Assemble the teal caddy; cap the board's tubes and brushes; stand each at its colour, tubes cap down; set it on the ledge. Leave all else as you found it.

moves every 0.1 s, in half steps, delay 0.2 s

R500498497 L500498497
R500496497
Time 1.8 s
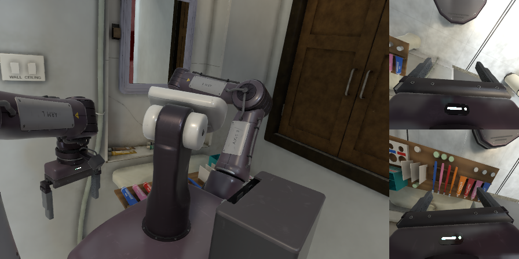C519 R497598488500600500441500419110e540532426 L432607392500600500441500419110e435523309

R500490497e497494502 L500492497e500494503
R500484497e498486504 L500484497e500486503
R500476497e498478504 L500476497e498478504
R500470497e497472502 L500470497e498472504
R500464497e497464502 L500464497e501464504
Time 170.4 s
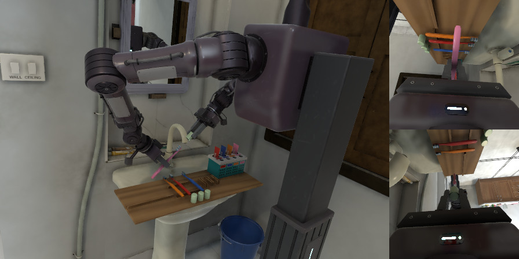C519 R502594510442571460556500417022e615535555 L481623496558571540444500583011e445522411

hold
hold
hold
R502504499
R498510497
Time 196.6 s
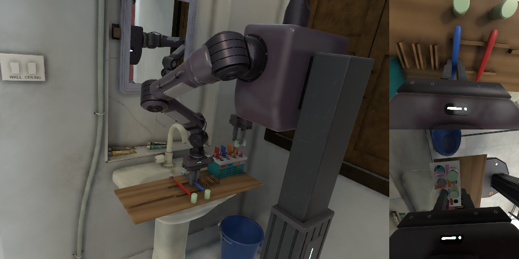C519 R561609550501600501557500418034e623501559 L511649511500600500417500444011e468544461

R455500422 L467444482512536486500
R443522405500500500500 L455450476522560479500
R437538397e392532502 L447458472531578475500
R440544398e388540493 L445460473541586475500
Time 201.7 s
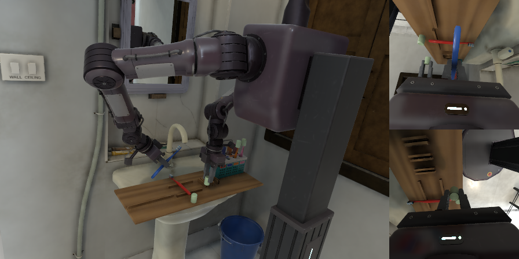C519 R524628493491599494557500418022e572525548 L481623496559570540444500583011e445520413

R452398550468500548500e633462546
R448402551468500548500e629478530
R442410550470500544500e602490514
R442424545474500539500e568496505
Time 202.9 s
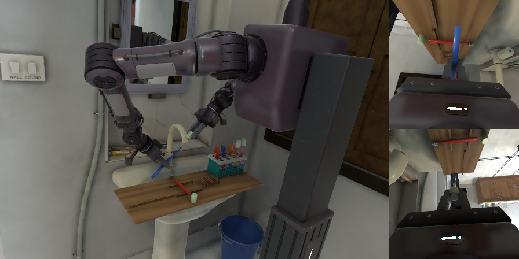C519 R502594510441571461556500417022e609516560 L481623496559570540444500583011e445520413

R496510495
R491520492
R485526486
R481528484
R481526484
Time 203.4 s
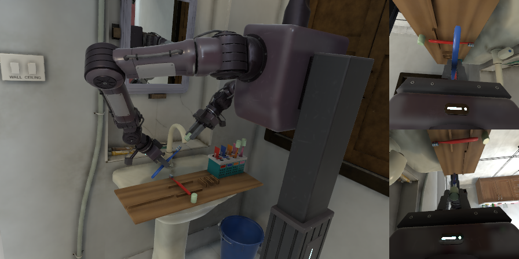C519 R500597509441571461556500417022e606519560 L481623496559571540444500583011e445520413

R483522487
R485520489
R485520486
R485522486
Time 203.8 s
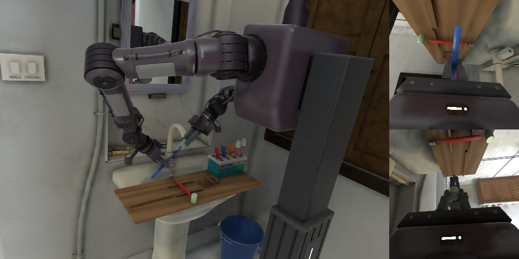C519 R495603506441571460556500417022e600523558 L481623496558571540444500583011e445520413

R483522487
R482522486
R483522487
R485522486e470512490
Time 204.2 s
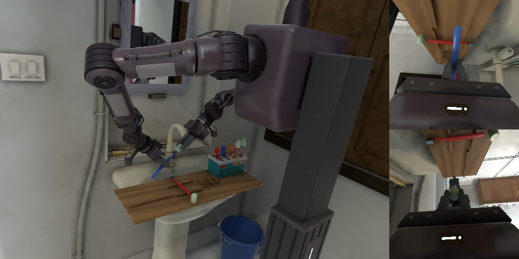C519 R491607503441571460556500417022e595526557 L480624496558571540443500582011e445520413

R490518490
R496510495 L521482512
R506498501
R512490503
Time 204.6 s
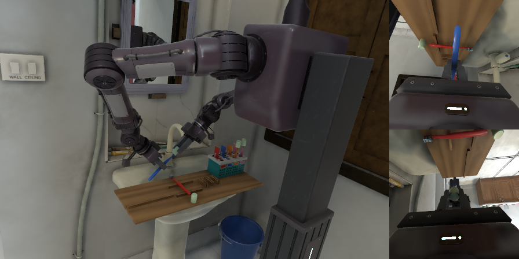C519 R489609502441570460556500417022e594527556 L479625495557573539442501582011e445520413

R511488505
R510492503
R507494502
hold
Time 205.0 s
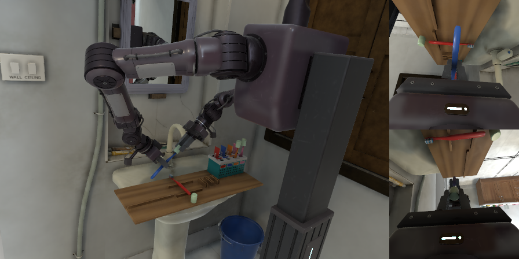C519 R492607503441571461556500417022e596525557 L481623496558571540444500583011e445520413

hold
hold
hold
L502498499500500500517
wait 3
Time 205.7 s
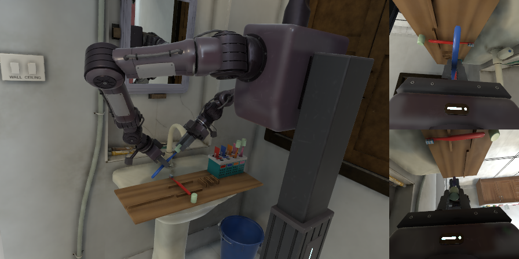C519 R492607504441571461556500417022e596525557 L481623496558571540444500583011e445519413

hold
hold
L500496497
L495488494
L490482490
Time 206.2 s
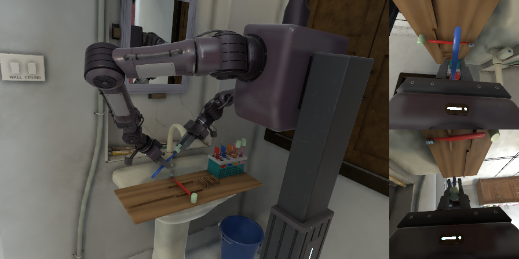C519 R492607504441571461556500417022e596525557 L481623496558571540444500583028e445519412

R506496501502500499500 L486478488
R520488510505500494500 L490482490497498500500
R541474525509500486500 L499490496493494500500
R563464538515498477500e518440514 L511500505480482503495
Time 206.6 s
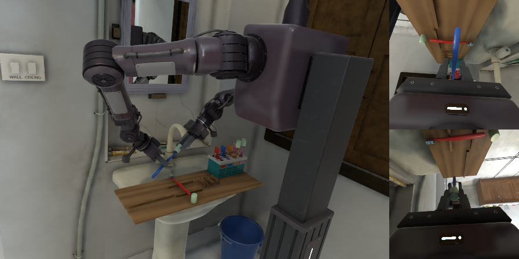C519 R493606504442572461556501417022e597523558 L478620494558571540443500582028e445517409

R584456553519500469500e519424513 L523510508461464504500
R597454561521500465500e524422509 L533518511449446505500
R603456563523500463500e525424504 L539524513443434510500e498506524
R605458565523500463500e522430499 L541530515442426513500e502520578
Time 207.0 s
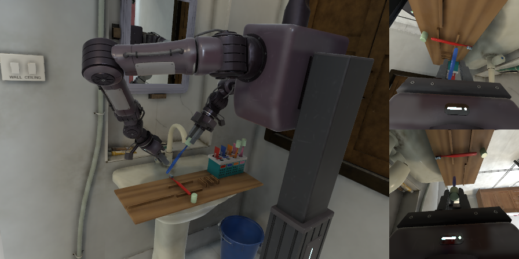C519 R507598514457586471556500417022e603509561 L481621495550580535428516568023e444517413

R605462565523500463500e516438495 L541534515445422516500
R606464566523498463500e518444494 L537534517451418518500
R607466568521498465500e522454493 L538538514457416522500
R602474564519500471500e532468494 L534538512465420523500
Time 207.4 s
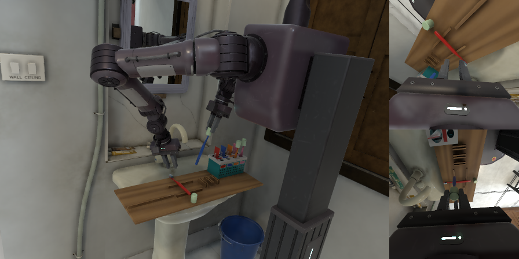C519 R529590529481597488556501417022e609495560 L489628499526595519403525509023e446523431

R592488554513500481500e542482494 L530538510473430525500
R570498541506500488500e541494495 L524534505481448519500
R542504524e528502497 L515524504491470512500
R520504510 L504514499496488505500
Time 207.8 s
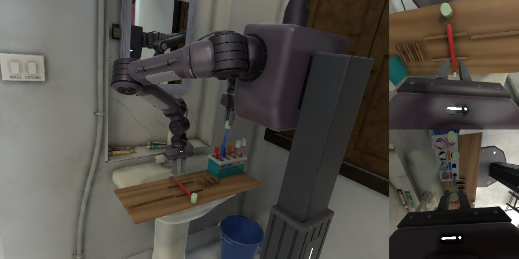C519 R549585542499600499557500418022e618490559 L496637502503600503412504452023e455532450

R506500501502500499500
hold
L500500497
hold
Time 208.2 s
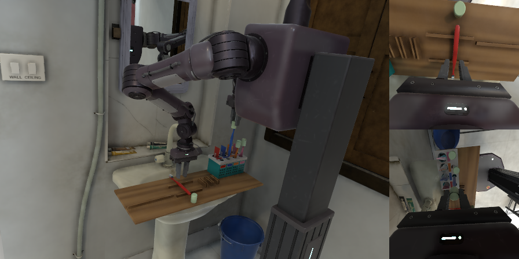C519 R553586545500600500557500418022e620490559 L497639502500600500417499444023e456533452

hold
hold
hold
hold
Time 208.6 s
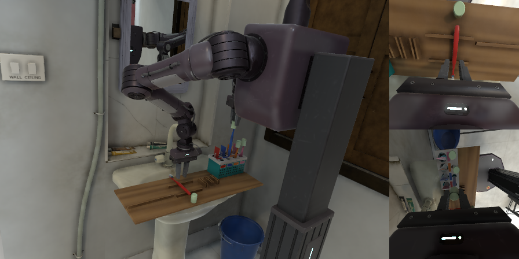C519 R553586545500600500557500418022e620490559 L497639502500600500417500444023e456534452

hold
L499498498
R498500497 L498500497
L498500497
R499498496 L498500497500498500500
hold
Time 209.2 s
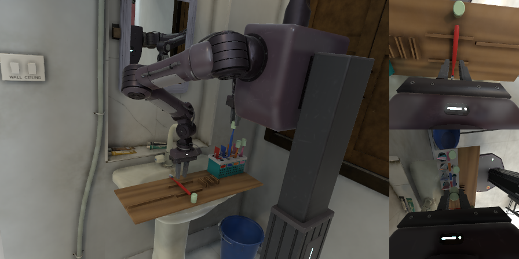C519 R553586545500600500557500418022e620490559 L497640502500600500417500444023e456533452

L500498497
hold
R500502497 L500506497
R500508497 L502516496
R502518496502500499500 L502532496502498499500
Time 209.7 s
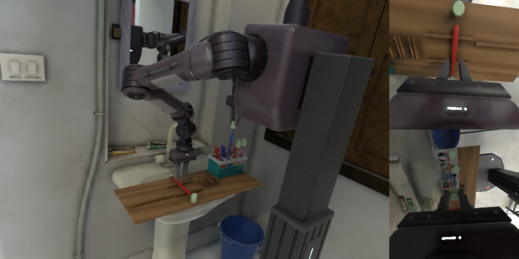C519 R553586545500600500557500418022e620491559 L497640502500600500417500444023e456534452

R503530498 L502544496
R502544499 L502542496
R500556497 L502534499
R500564497 L500522500
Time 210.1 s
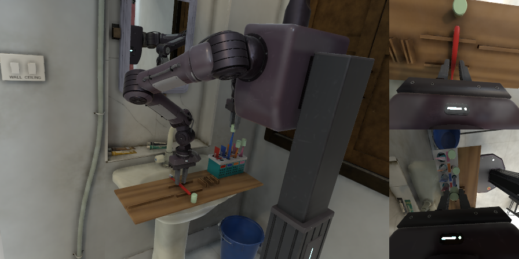C519 R553593545501600501557500418022e618494560 L497649501500600500418500443023e459538452

R500564497e479528505 L499508498
R500554497e478522504 L500502497
R500542497
R500524497
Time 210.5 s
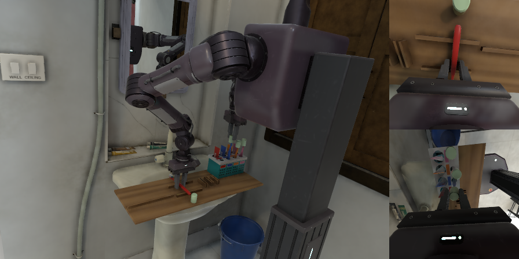C519 R553607545501600500557500418022e614500561 L497652502500600500418500443023e460540452

R502510499
R502502499
hold
hold
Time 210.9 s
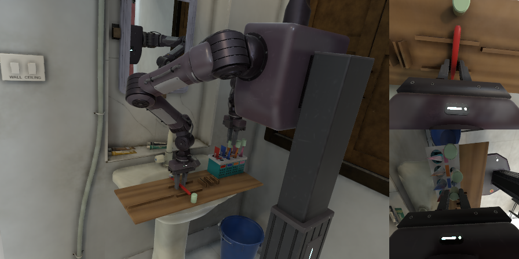C519 R553611545501600501557500418022e613502561 L497652501500600500418500443023e460540452

R500498497500502500512 L500498500500500500477
hold
hold
L500498497
hold
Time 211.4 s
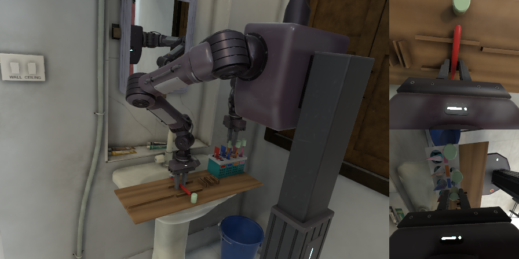C519 R553611545501600501556500417029e613502561 L497652502500600500418500443015e460540452

hold
hold
hold
hold
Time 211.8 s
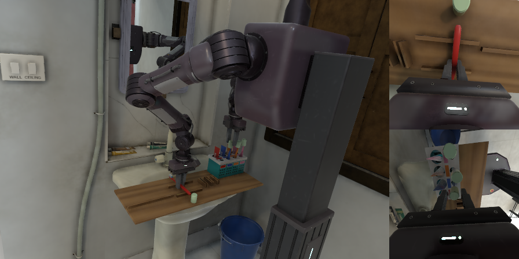C519 R553611545501600501556500417034e613502561 L497652502500600500418500443011e460540452

hold
hold
hold
R500490497 L500490497
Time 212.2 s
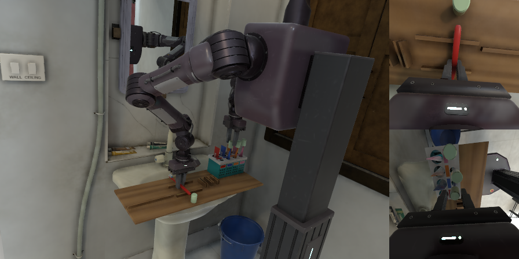C519 R553611545501600501556500417034e613502561 L497652502500600500418500443011e460540452

R497480492 L500478497
R488474477 L499462498502504499500
R475476459 L495452496503510498500
R457492435 L488450494510528490500
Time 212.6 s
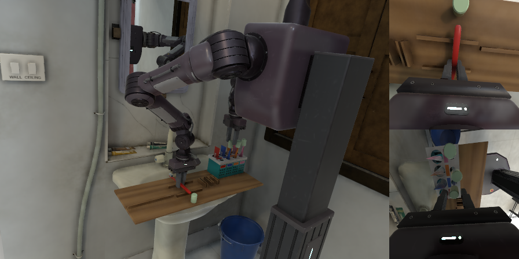C519 R553608544501600500556500417034e612501561 L497649501500600500418500443011e458538451

R446514416e412516498 L482456493517548483500e456456450
R438528406e398526490 L477460492525566477500e454452434
R438534406e397538481 L476462491534578475500e461456420
R441538407e400544472 L475462489541582478500e470460418
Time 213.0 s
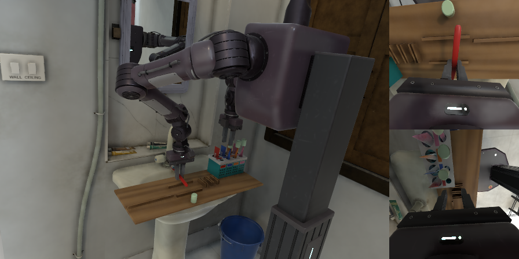C519 R543609529501600501556500417034e595504560 L494638501511599509406513468011e449529440

R442542408500500503500e404546464 L475464489549580482500e479466424
R444544410e407546454 L473466490554578485500
R445546411 L470466490557576490500
R446550413 L471468491557568493500
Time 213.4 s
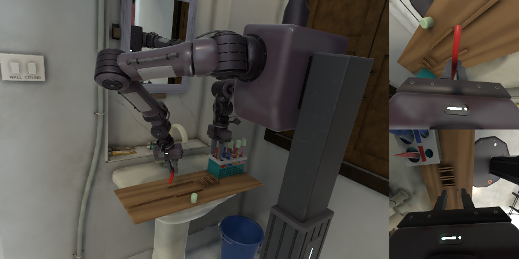C519 R530618508501600501556500417034e573514551 L488631498536589526410527534011e444520422

R447552415 L476472491555558494500
R453556423 L484480492542540496500
R460556432 L494488495524522499500
R473544453 L499494498510510500500
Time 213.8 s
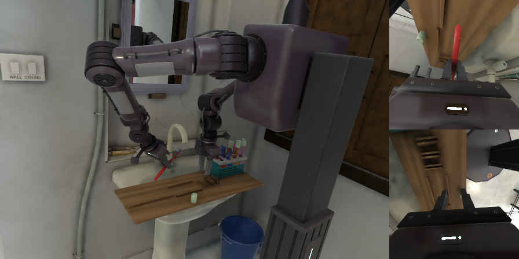C519 R518629489501600501556500417034e558526536 L482624496556573539438506578011e444518414

R485528473
R496514491
hold
hold
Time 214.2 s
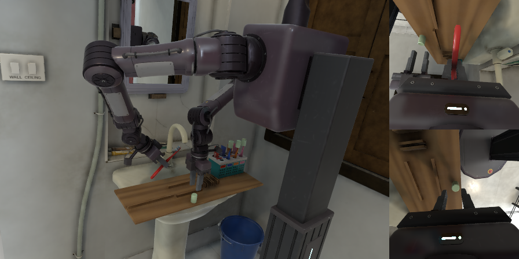C519 R512638480501600501556500417034e553532528 L481623496559570540444500583011e444518414

R502498499
hold
hold
hold
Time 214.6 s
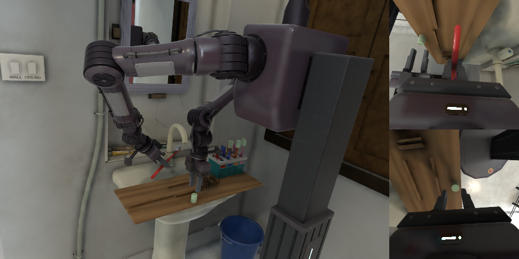C519 R512638480500600500556500417034e553532528 L481623496559571540444500583011e444518414

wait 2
R504500502 L506498501
hold
R506498501 L506498501
R504498499
hold
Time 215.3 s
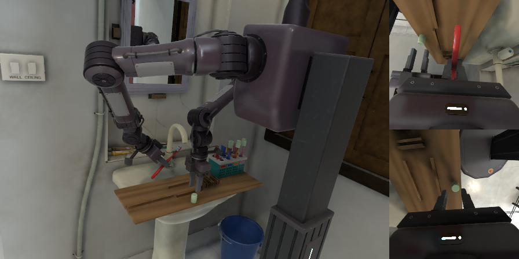C519 R512638480500600500556500417034e553532529 L481623496559571540444500583011e444518414

hold
R503510498e507514500
R503522498e512530496
R506536498e513538491
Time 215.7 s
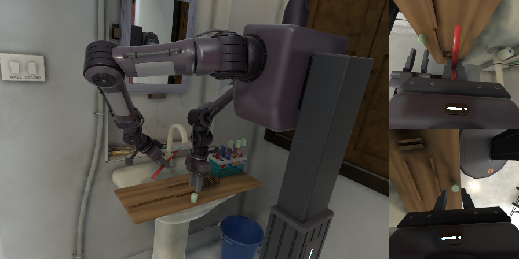C519 R512639480500600500556500417034e554533529 L481623496559571540444500583011e444518414

R506546498e509534486
R503536498e508526487
R502520499e506518491
Re506510498
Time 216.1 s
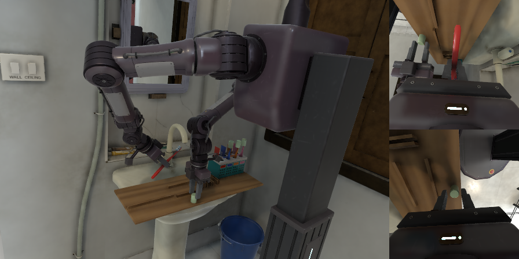C519 R513648479500600500556500417034e556540526 L481623496558571540444500583011e444518414

R503502500
hold
R502498499498498501466
R502498499
